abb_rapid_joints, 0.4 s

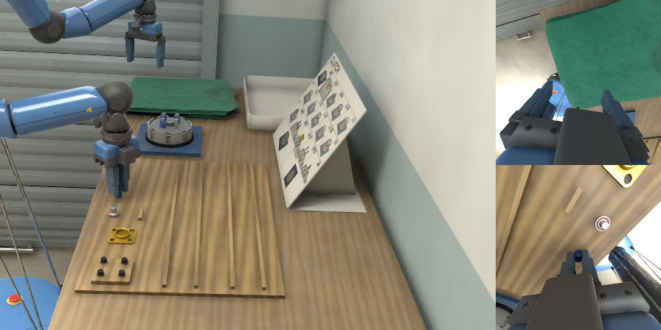R joints 6 -17 118 0 -101 59, 325 -243 40, 0 0 -100, -91 -41 0, 17. L joints 16 24 86 0 -111 30, 553 352 137, 0 0 -100, 72 -70 0, 94. Torso joints 735. Base. Camera 43 -1519 777, 38 80 -46, 91 -40 7
T_ROB_R: MoveAbsJ [6.4,-17.2,117.7,0.0,-100.5,59.3], vmax, fine, tool0;
T_ROB_R: g_MoveTo 16.9;
T_ROB_L: MoveAbsJ [16.0,24.2,86.3,-0.2,-110.6,29.8], vmax, fine, tool0;
T_ROB_L: g_MoveTo 94.0;
Set_torso [735.3];
Set_base [0.0,0.0,0.0];

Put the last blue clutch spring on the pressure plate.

T_ROB_R: MoveAbsJ [-3.1,-10.7,118.0,0.0,-107.5,68.9], vmax, fine, tool0;
T_ROB_R: g_MoveTo 0.0;
T_ROB_L: MoveAbsJ [16.0,24.3,86.1,-0.2,-110.5,29.8], vmax, fine, tool0;
Set_base [0.1,-0.1,0.0];
